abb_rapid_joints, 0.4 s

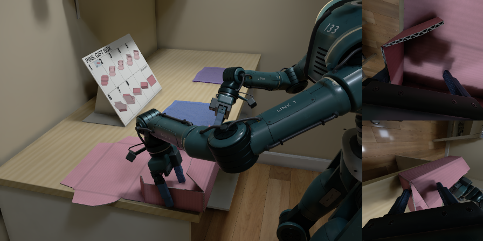R joints 25 32 -42 113 -120 68 -136, 409 -29 885, 18 65 -74, -15 76 64, 70. L joints 62 28 -76 68 77 -97 39, 475 196 820, -31 4 -95, 0 -100 -5, 109. Torso joints 428. Base. Camera 221 987 1441, 25 -86 -44, -96 -27 -2
T_ROB_R: MoveAbsJ [24.8,31.6,-42.3,113.0,-120.5,68.2,-135.8], vmax, fine, tool0;
T_ROB_R: g_MoveTo 69.8;
T_ROB_L: MoveAbsJ [61.7,28.0,-76.4,68.0,76.5,-96.5,39.0], vmax, fine, tool0;
T_ROB_L: g_MoveTo 109.0;
Set_torso [428.4];
Set_base [0.0,0.0,0.0];

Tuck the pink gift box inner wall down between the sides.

T_ROB_R: MoveAbsJ [28.1,29.5,-44.0,110.2,-121.2,72.4,-133.4], vmax, fine, tool0;
T_ROB_R: g_MoveTo 69.6;
T_ROB_L: MoveAbsJ [61.4,26.9,-77.4,66.7,75.4,-96.3,39.9], vmax, fine, tool0;
T_ROB_L: g_MoveTo 110.0;
